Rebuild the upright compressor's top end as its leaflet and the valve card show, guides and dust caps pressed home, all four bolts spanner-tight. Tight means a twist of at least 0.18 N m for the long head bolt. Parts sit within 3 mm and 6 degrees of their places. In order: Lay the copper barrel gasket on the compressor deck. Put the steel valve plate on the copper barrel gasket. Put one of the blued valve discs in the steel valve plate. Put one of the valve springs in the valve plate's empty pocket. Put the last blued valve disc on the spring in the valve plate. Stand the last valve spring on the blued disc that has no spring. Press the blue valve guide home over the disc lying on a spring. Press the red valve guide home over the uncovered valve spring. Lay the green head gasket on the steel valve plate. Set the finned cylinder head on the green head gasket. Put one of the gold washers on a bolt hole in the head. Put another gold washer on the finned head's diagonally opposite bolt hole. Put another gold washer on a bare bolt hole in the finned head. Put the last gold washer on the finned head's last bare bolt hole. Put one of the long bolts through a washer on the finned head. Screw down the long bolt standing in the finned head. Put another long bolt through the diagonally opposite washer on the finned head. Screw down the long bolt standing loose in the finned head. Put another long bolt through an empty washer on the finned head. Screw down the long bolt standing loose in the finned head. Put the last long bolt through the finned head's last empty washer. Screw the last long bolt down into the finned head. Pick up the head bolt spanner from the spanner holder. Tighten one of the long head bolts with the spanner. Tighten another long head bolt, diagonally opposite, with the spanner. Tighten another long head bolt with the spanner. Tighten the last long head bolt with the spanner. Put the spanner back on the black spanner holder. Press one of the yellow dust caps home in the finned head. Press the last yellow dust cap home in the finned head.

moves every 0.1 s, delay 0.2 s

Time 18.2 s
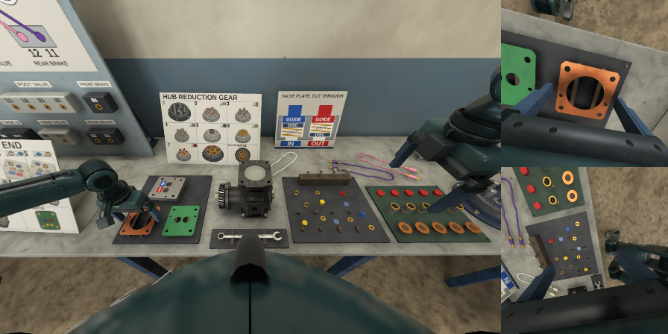C545 R586571308500600500501500400110e632539254 L409629317500600500400500499110e369548258 E500546

hold
L500500500500499500483
hold
hold
hold
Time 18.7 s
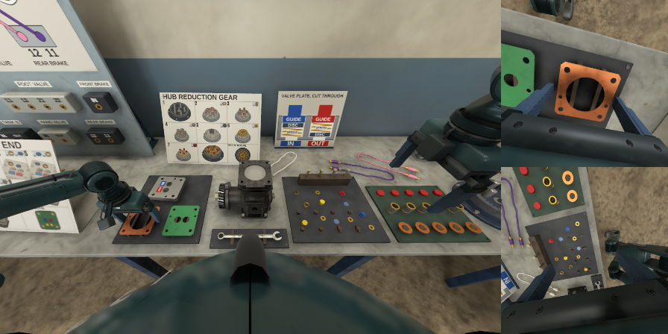C545 R586571308500600500501500400110e632539254 L409629317500600500400500499102e369548258 E500546

hold
hold
L500488500
L502476501
L512466504
L524463506
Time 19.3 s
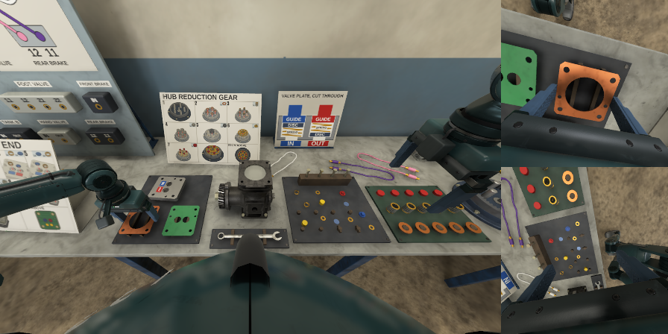C545 R586571308500600500501500400110e633539254 L409625317500600500400500498096e368547257 E500546

L534464509
L540468511
L544469511
L544469511e518496537
L544469511
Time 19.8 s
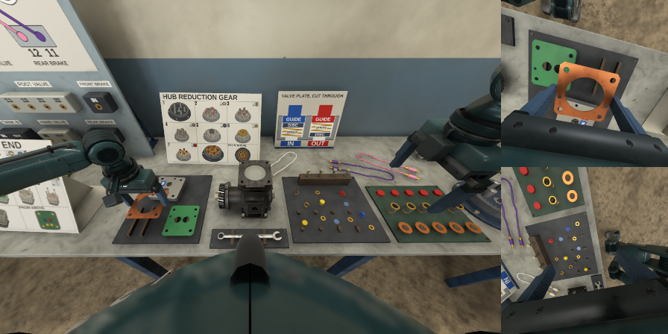C545 R586571308500600500501500400110e632539254 L426607321500600500400500498096e372546269 E500546

L544469512
L544470512
L544471512
L546473512
L547475512
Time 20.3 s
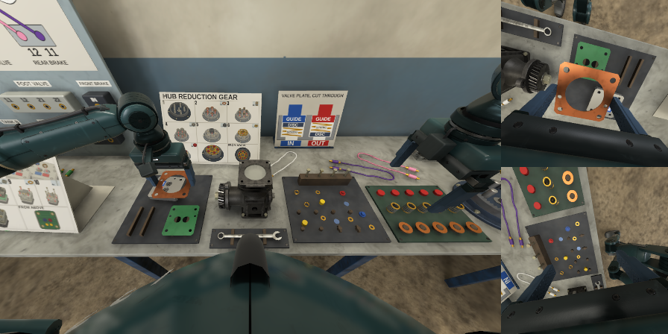C545 R586570308500600500501500400110e632539254 L450590327500600500400500498096e385543289 E500546

L549481512
L548487512
L540492510e534491521
L528495507e524494513
L514498504e512498506
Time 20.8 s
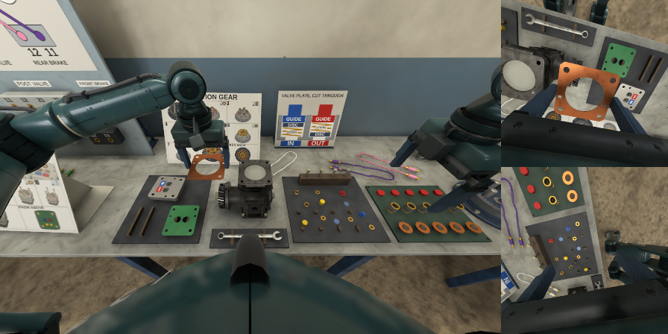C545 R586570308500600500501500400110e632539254 L472581333500600500400500499096e402540302 E500546

hold
hold
L500500500
L502500500
L509499500
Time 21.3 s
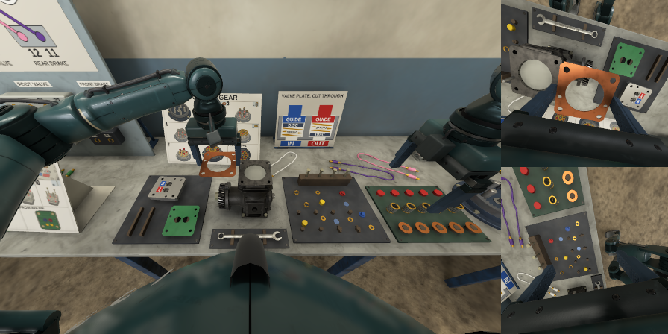C545 R586571308500600500501500400110e632539254 L477581334500600500400500499096e409539306 E500546

L517499500
L529499500
L538500500
L542500500
L540500500
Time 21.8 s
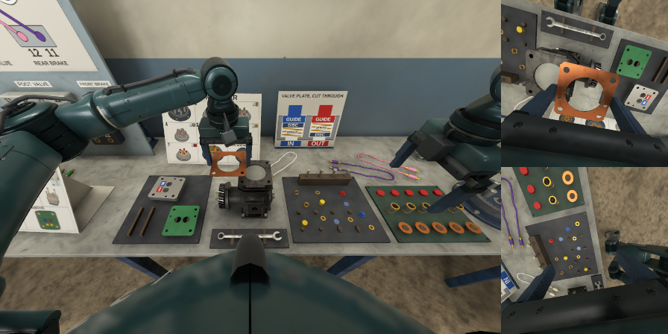C545 R586571308500600500501500400110e633539254 L489581335500600500400500499096e419539310 E500546

L530501500
L519503500
L509503500
L503502499
hold
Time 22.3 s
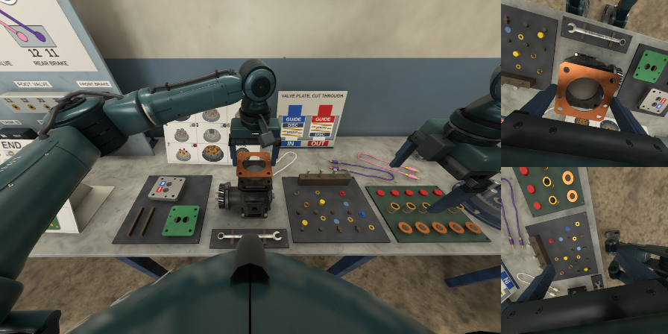C545 R586571308500600500501500400110e632539254 L502582335500600500400500498096e431539313 E500546

hold
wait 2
L500502500
L500504500
L500505500
L500504500
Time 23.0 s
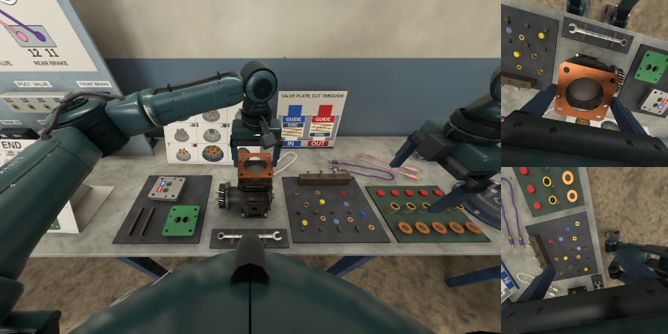C545 R586571308500600500501500400110e632539254 L503583334500600500400500499096e431539313 E500546

hold
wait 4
L499500500
hold
hold
L500505500
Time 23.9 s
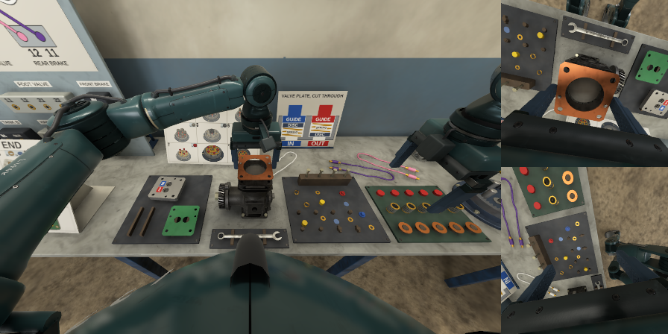C545 R586571308500600500501500400110e632539254 L502584334500600500400500499096e431540313 E500546

L500511500
L500513500e497505499
L500511499e496502499
L500506500
L500502500500500500500
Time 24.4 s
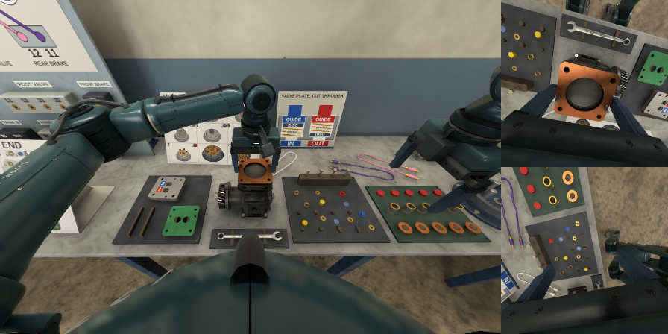C545 R586571308500600500501500400110e632539254 L502589334500600500400500499096e431542313 E500546

hold
hold
L500501500500500500514
hold
hold
hold
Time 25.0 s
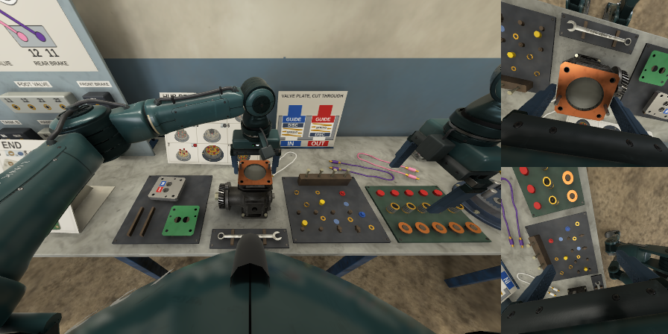C545 R586571308500600500501500400110e632539254 L502589334500600500400500499107e430542313 E500546

hold
hold
L500489500
L497477500500501500500
L487470502500507500500
L475472505500513500500
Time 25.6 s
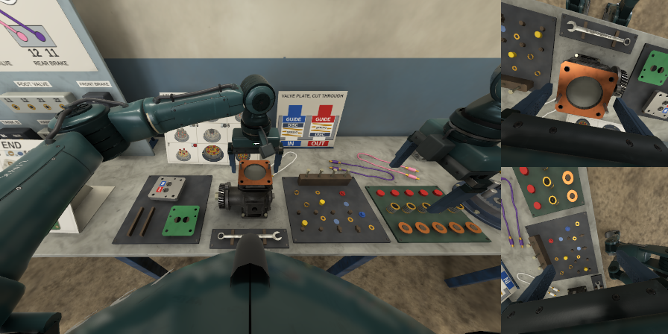C545 R586571308500600500501500400110e632539254 L502585334500600500400500499110e430540313 E500546

L461482507500520500500
L451493508500525500500
L446500509500527500500
L446501509500527500500
L447503509499528500500e462499483
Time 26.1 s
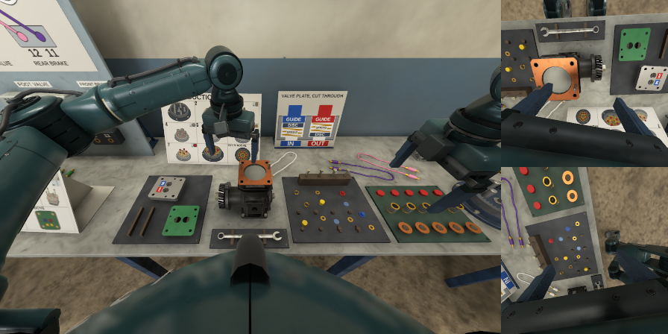C545 R586571308500600500501500400110e633539254 L481577338501600501406501535110e413537308 E500546

L448507509499529501500
L449513509500529501500
L451520508500529500500
L454526508500528500500
L457531508500528501500
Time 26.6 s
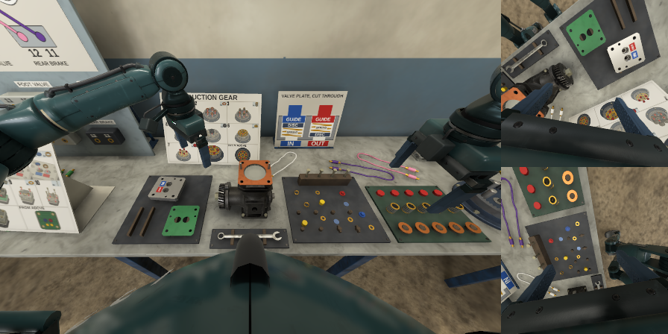C545 R586571308500600500501500400110e633539254 L454582342501600500436501577110e395540297 E500546

L459534507500528501500
L460536507501528500500
L460536507501527500500
L461536506500527500500
L467538505500523500500e492509489
